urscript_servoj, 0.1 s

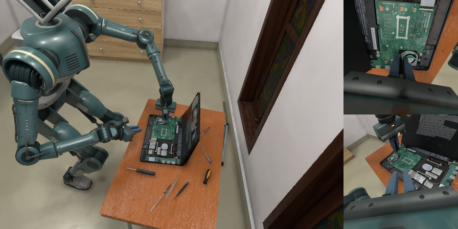R joints -3 33 -33 110 -125 31 -34, 397 -60 133, 51 72 -48, 82 -58 0, 14. L joints 76 17 -118 66 89 -56 141, 505 118 66, 0 1 -100, -100 5 0, 9. Torso joints 251. Base. Camera 685 -828 1069, -11 70 -71, 98 20 5
servoj([-0.0586, 0.5707, -0.5717, 1.9245, -2.1875, 0.5460, -0.5936]) # right
rq_move(223) # right
servoj([1.3230, 0.2951, -2.0530, 1.1597, 1.5497, -0.9771, 2.4543]) # left
rq_move(235) # left
set_torso([0.251])
set_base([0.000, 0.000, 0.0000])

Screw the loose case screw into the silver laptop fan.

servoj([-0.0567, 0.5703, -0.5756, 1.9167, -2.1824, 0.5408, -0.5999]) # right
servoj([1.3185, 0.2843, -2.0706, 1.1393, 1.5642, -0.9546, 1.8947]) # left
rq_move(254) # left
set_torso([0.253])
set_base([0.000, 0.000, 0.0001])
